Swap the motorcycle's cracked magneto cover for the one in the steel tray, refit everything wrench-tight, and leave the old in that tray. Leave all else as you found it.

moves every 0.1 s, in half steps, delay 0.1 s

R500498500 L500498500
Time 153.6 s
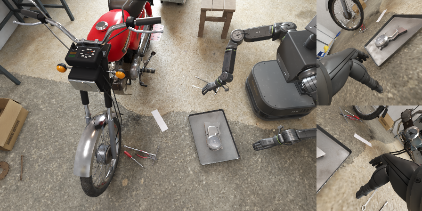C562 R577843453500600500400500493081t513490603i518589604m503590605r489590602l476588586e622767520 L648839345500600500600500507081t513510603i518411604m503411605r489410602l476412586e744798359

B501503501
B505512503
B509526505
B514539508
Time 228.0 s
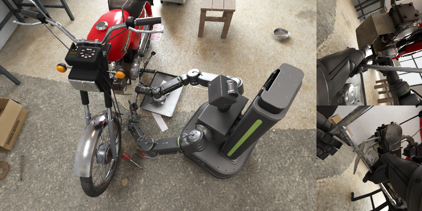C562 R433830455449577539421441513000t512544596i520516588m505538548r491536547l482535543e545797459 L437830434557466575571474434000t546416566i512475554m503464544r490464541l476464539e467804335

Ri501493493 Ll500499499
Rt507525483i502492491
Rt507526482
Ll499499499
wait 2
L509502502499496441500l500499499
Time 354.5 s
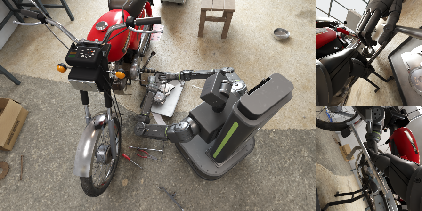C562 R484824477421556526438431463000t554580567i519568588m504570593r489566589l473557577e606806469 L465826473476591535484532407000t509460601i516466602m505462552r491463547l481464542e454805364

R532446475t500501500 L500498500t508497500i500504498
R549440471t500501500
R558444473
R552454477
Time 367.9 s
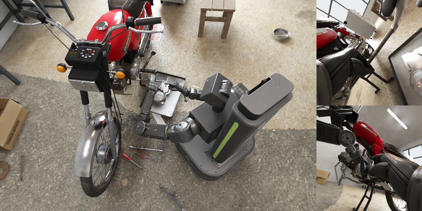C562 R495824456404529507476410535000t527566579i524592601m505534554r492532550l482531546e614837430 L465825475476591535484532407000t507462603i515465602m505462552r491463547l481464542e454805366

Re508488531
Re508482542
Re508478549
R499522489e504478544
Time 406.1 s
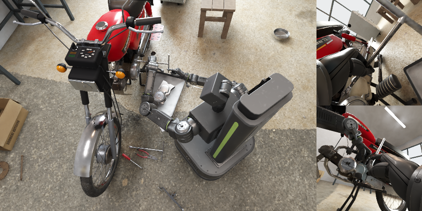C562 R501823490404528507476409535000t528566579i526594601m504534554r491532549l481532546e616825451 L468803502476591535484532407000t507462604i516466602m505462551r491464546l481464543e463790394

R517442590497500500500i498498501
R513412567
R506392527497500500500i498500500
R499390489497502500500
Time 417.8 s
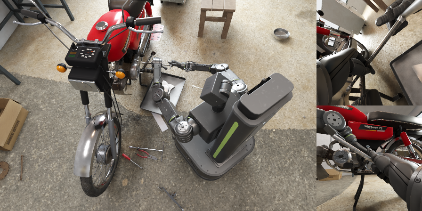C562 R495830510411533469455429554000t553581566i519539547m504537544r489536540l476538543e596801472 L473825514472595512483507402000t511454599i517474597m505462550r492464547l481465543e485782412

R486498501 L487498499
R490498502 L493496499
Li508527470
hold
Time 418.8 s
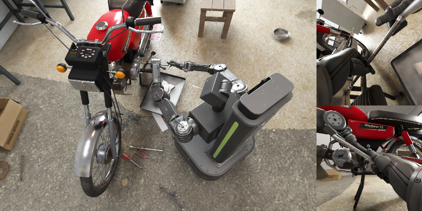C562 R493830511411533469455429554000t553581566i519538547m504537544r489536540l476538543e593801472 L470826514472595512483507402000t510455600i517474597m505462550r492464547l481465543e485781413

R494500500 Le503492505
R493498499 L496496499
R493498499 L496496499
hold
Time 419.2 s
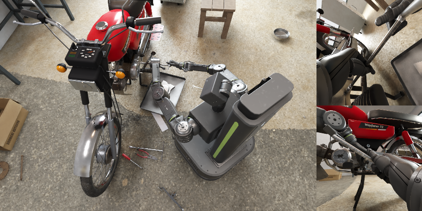C562 R492830511411533469455429554000t553581566i519538547m504537544r489536540l476538543e592801471 L469826514472595511483507402000t510455600i517474597m505462550r492464547l481465543e485779413

L497496497
hold
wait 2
R500500497 L501496496t513464468i507526471
R504500495501500498500 L505496494e491496498
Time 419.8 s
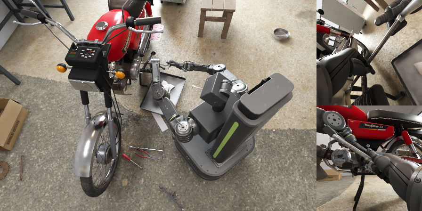C562 R492830511411533469455429554000t553581566i519538547m504537544r489536540l476538543e591801471 L469826514472595512483507402000t510455600i517474596m505462550r492464547l481465543e485779413

R503498497504500498500 Lt513465470e491494498
R501498498508500497500
Lt513466471i508527469
R497498500 L501496496
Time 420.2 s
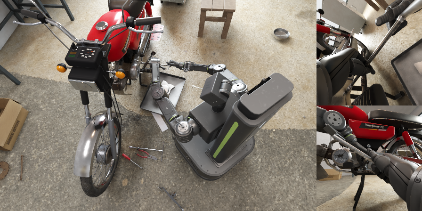C562 R492830511411534470455428553000t553581566i519538547m504537544r489536540l476538543e592801472 L469826514472595512483507402000t510454599i517474597m505462550r492464547l481465543e484779413

R496498499 L498496496
R493498499 L497496497e503492505
L497496497t512466472i507527469m501500503e503490505
hold
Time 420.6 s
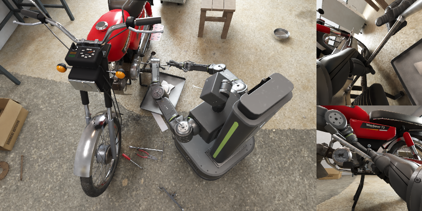C562 R492830511411535470454428552000t553581566i519538547m504537544r489536540l476538543e592801472 L469826514472595512483507402000t511454599i517474597m505462550r492464547l481465543e484778413

R496498499
hold
hold
R497498497 L500496497
hold
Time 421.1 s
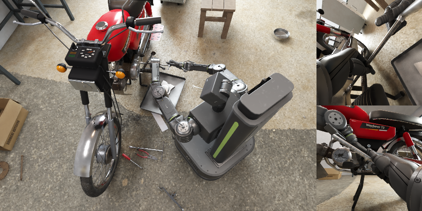C562 R492830511411534470455427552000t553581566i519538547m504537544r489536540l476538543e591801471 L469826514472595512483507402000t511454599i517475596m505462550r492464547l481465543e484777413

R498500499 L501498498
Lt512466472i507526470
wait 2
R497500497 Lt512467473i508527468
L500498497
hold
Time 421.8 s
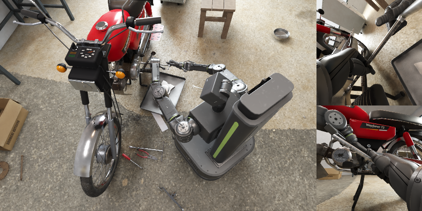C562 R492830511411534470455428552000t553581566i519538547m504537544r489536540l476538543e591801471 L469826514472595512483507402000t511454599i517475596m505462550r492464547l481465543e484777413

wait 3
Li507526469
hold
hold
R497498500 L500498497t511467474i508526468
R494498500 L497498497
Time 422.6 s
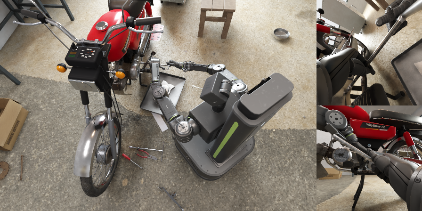C562 R492830511411535470454428552000t553581566i519539547m504537544r489536540l476538543e591801471 L469826514472595512483507402000t511454599i517475596m505462550r492464547l481465543e485777413

hold
hold
hold
Li507526469
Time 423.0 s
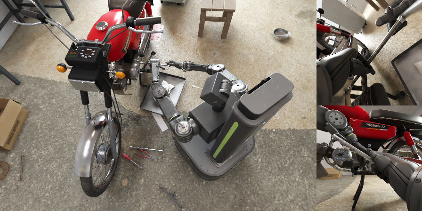C562 R491830511411535470454428552000t553581566i519539547m504537544r489536540l476538543e590801471 L468826514472595512483507402000t511454599i517475596m505462550r492464547l481465543e485777414

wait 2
R497498500 L500496497i508527468
R496498499 L497496497
hold
R496498499 Lt511467474i508527466
hold
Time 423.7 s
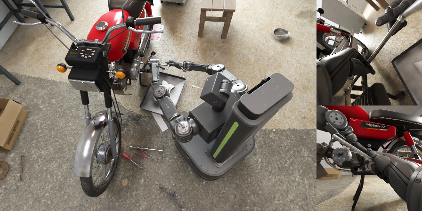C562 R491830511411535470454428552000t553581566i519539547m504537544r489536540l476538543e590801471 L468826514472595512483507402000t511454599i517475596m506462550r492464547l481465543e486777414

hold
Li508527467
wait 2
R499498502515500498500
R498496506531500495500
R498496509542500492500 Li508527467
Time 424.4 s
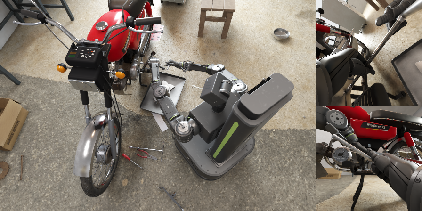C562 R491830512411536471454426549000t553581566i519539547m504537544r489536540l476538543e589801471 L468826514472595512483507402000t510454599i518475595m506462550r492464547l481465543e486777414

R498498509546502490500l499501499
R498498509549500490500
R496496507552500489500l499502498
R495494509553498488500m500503499
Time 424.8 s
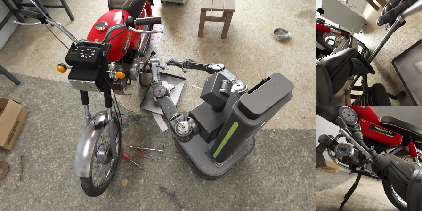C562 R492831514412544480452419534000t550584564i519539547m504537544r489536540l476535542e589799472 L468826515472595512483507402000t511454599i517475596m506462550r492464547l481465543e486777414

R495494509556498488500l500503498
R495494512557498486500l499504497 Li508527467
R495494512561498485500 L498498496
R495492514567500484500
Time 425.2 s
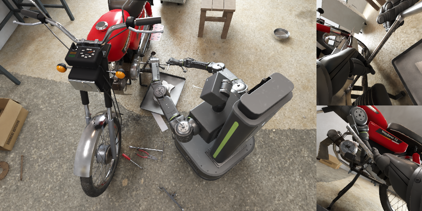C562 R492830516414550491449415515000t544590558i519539548m504538544r489536540l477531542e589798472 L468825515472595511483507402000t511454599i517475596m506462550r492464547l481465543e487777414

R494492516571502483500l498506496 Lt511468475i508528466
R494490516574502482500
R494488519578504481500
R494486519584506480500i500501496l497508494
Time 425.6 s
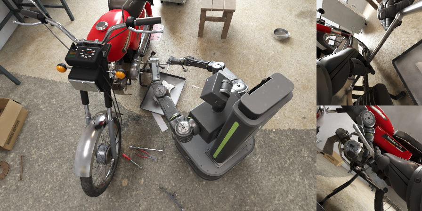C562 R492829517415552498448415500000t541592553i519541550m504538544r490535540l478529544e589797473 L468825515472595512483507402000t511454599i517475596m505462550r492464547l481465543e487776414

R494486519585508479500
R491490516577508479500 Li508526467
R491494513 Lt511467473i506522478
hold
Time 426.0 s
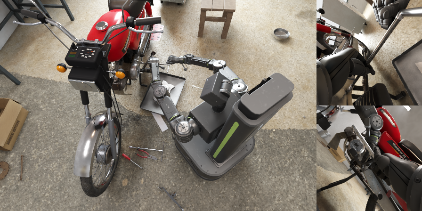C562 R493827519417555511445420478000t545590556i519541550m504538544r490536539l478531541e590794474 L468825515472595512483507402000t511454599i518476595m505462549r492464547l481465543e486777414

Lt511468474i506525473
Rl499501499 Lt511468475i508527469
Lt511468476
hold
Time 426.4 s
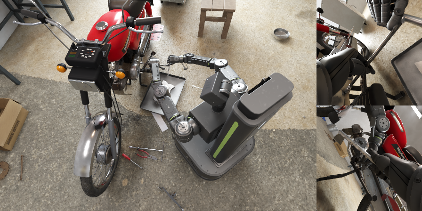C562 R493826520419556520441426468000t552583564i519539547m504538544r489536539l476536538e593792475 L468827515472595512483507402000t510454599i517473597m506462549r492464547l481465543e487777414

Lt512467474i508527470
R491498498511504496500r500502499 Lt511470479i506523477m500500503r500500499
R490488494521504494500i500502499m500502500 Lt511476485i505519483
R487484491524502494500i500499500m500500501r500499501l500499502 Lt510483492i504515489l500500499
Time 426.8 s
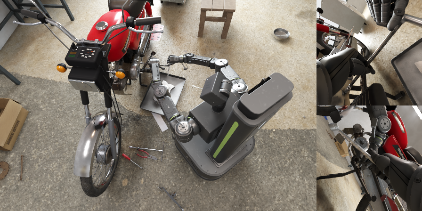C562 R493826520420556523440428466000t552583564i519539547m504538544r489536539l476536538e594792476 L468827515472595512483507402000t510456601i517473598m506462549r492464547l481465543e487777414

R488488492520502496500i499500516m500499519r501498518l501498515 Lt509489496i502509494
Ri500515535m500513540r501509538l500508531 Lt508490497i501507496
Ri500527538m500531545r499531546l498522535 Lt508491497i501506497l501500500
Rt502498502i501528525m500532530r499532532l496527525 Lt508492497i501505497
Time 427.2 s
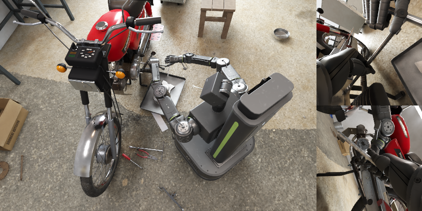C562 R492824519421554528439432459000t553582566i518542572m504539572r490535566l476535560e596791476 L468827515472595512483507402000t509460603i517472599m506462550r492464546l481465542e487777414

Ri501517509m500521511l497518508 Lt508493498i501504498
Ri500509502m500511503r499510503l499507502 Lt508494499i501503499l500500501
Rr500504501 Lt507494499i500502499
Rt501498501m500504501l500500501 Lt507495499i500501499
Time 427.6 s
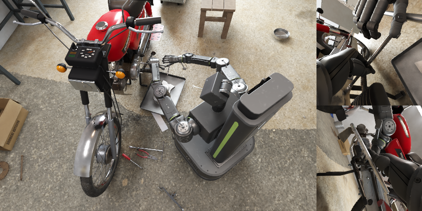C562 R491824519421555529438433459000t554581567i519566588m504568593r489565589l473558576e595791476 L468827515472595512483507402000t508460603i517471600m506461550r492464546l482465542e487777414

Lm500501502
R500494497e500494503 Li500501500
R504484490
R510472482
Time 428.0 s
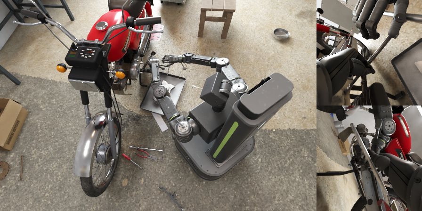C562 R491824519422555529438433459000t553580567i519568588m504570593r489566589l473557577e595791476 L468827515472595512483507402000t508460603i516470600m506461551r492464546l481465543e487777414

R520458475t502499500 Lt507495499
R533448471t501500500
R549442468t500501500 Li500502499
R556446469
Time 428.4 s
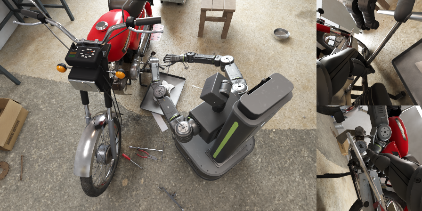C562 R495817515422555530438433459000t555579568i519568588m504570593r489566589l473557577e603787478 L468826515472595512483507402000t508461603i516469601m506462550r492464546l481465543e486777414

R551454475t499501499
R537468482
R519482490
hold
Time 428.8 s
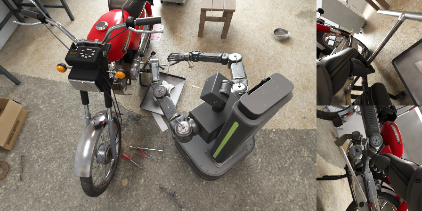C562 R503810512422555530438433459000t554580567i519568588m504570593r489566589l473557577e615783478 L468826515472595512483507402000t508462603i516468601m506462551r492464546l481465543e486777414

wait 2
Ri501502502
Rt498502499i501514506m500508505r500503502l500501500
Rt497504498i502533505m500527508r499517507l499508504
Rt496504497i502541498m500543502r498536505l497524506
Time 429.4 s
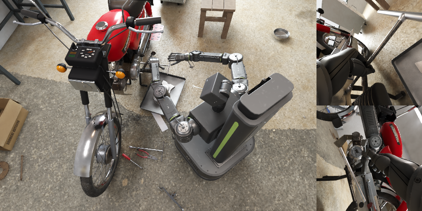C562 R503810512421555529438433459000t554581567i520572591m504572595r489567590l473558577e616783478 L468826515472595512483507402000t508462603i516468601m506462551r492464546l481465543e486777414

Rt496504497i502533491m500544492r497547494l495534502
Rt494504498i501518490m500529488r497537487l495534493
Rt499502498i501508493m500514490l496521490
Rt500501500i500503498m500504496r499505495 Lt506494499
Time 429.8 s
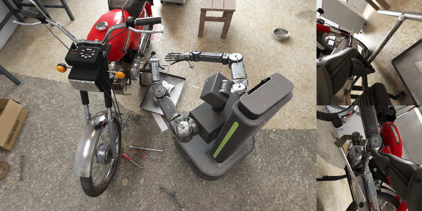C562 R503810512421555529438433459021t549586563i522615587m504622593r486615589l469592580e616783478 L468826515472595512483507402000t508462603i516468601m506462551r492464546l481465543e486777414

Rt498498504i501495505m500481512r500493506l500501499 Lt505494499i501503498
Rt496490512i502486511m500433513r503454518l502481512
Rt489485515i502483513m500411481r505419497l509445508
Rt483484511i501482512m501432451r506423462l514433481
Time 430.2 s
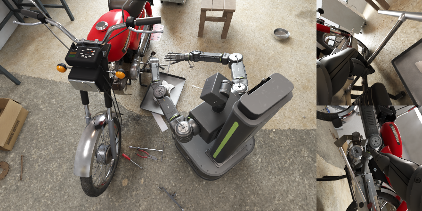C562 R503810512421555529438433459010t546584568i523612590m504601604r486607594l467597578e616783478 L468826515472595512483507402000t507463604i516468601m506462551r492464546l481465543e486777414

Rt484487508r500457451l511452461 Lt506492498
Rt490493503i500492504r500490465l507484464 Li502504498
Rt496497500i500496501m500501494l503499486
Rt499498499m500500498r500501495l501501495
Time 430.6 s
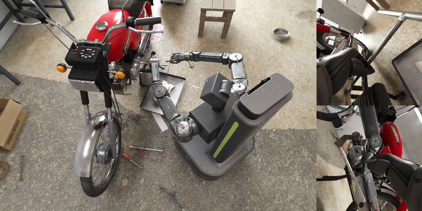C562 R503810512421555529438433459000t529567580i524594601m505533556r491531554l481531551e616783478 L468826515472595512483507402000t507463604i516468601m506462551r492464546l481465543e486777414

R500500503503500505500
R502506510511498515500m500500499 L500498497
R505512515517498526500l500500499 Lt507492498i501502499
R507516519520498531500
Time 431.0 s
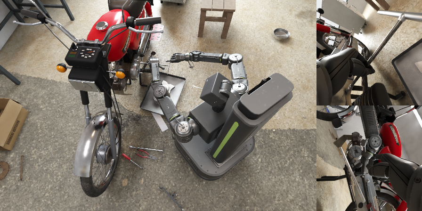C562 R503810512420552530440432458000t528566579i524592602m505533554r491532549l482532546e616784478 L468826515472595512483507402000t507463604i516469601m506462551r492464546l481465543e487777414

R506518521521500534500 L500496497
R506518521522500535500 Lt508492498
R502524504512500529500
R497534473496500520500
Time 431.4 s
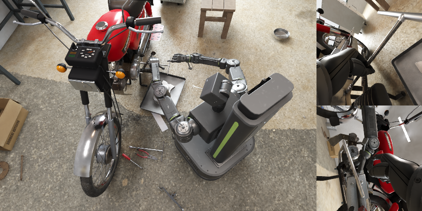C562 R504812516412532534454427449000t528565579i524592602m505534554r491532549l481531546e612795475 L468826515472595512483507402000t507463604i516469601m506462551r492464546l481465543e487777414

R491554444479502511500
R486578424469502508500
R489600434468500506500
R493614462465500507500
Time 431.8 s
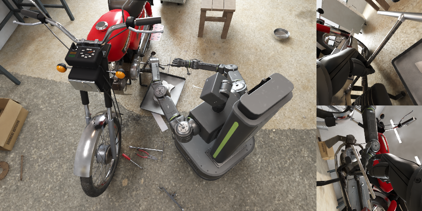C562 R503821509409526533461420455000t528565579i524592602m505534554r491532549l481531546e612804471 L468826515472595512483507402000t507463604i516469601m506462551r492464546l481465543e487777414

R500614500466500505500
R508604539466500505500
R513574562469500505500i501498501
R513538567475500505500
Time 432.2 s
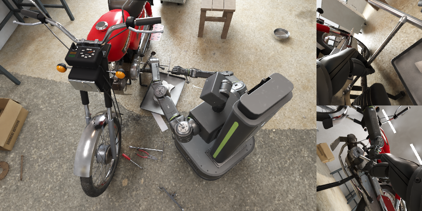C562 R503840507408528527465411472000t528565579i524595600m505534554r491532549l481531546e604813465 L468826515472595512483507402000t507463604i516468601m506462551r492464546l481465543e487777414

R511510566479502503500i500498501
R511490560479502503500i499497502e386476488
R511462560476502503500e439472503
R511434555472502505500i498497501e511472523
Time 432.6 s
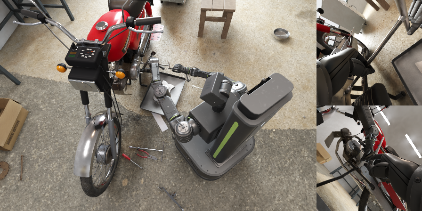C562 R504845516407529523467407483000t528565579i526594601m505534554r491532549l481531546e586812463 L468826515472595512483507402000t507463604i516468601m506462551r492464546l481465543e487777414

R507414535470502503500i498499500
R502406507469502505500i498500500
R496408468471500506500
R490412433471500506500i499502499
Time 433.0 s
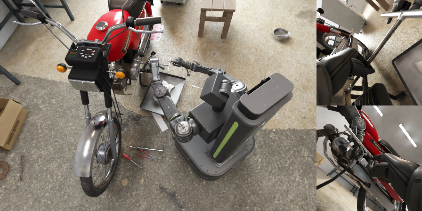C562 R505835524407530518469405499000t528565579i524589603m505534554r491532549l481531546e594808468 L468826515472595512483507402000t507462604i516468601m506462551r492464546l481465543e487777414

R485434402468500506500i500501499
R481464379468498506500i501502499 L503498497
R479504375467498508500i502503499
R480544384468498506500i502503499
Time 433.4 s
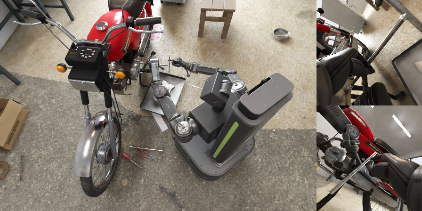C562 R504822513406531514472406517000t528565579i522590603m505534554r491532549l481531546e612810467 L468826515472595512483507402000t507463604i516469601m506462550r492464546l481465543e487777414

R484578415473498506500
R493600454i502501500
R502606501
R508598542499500502500i501498501
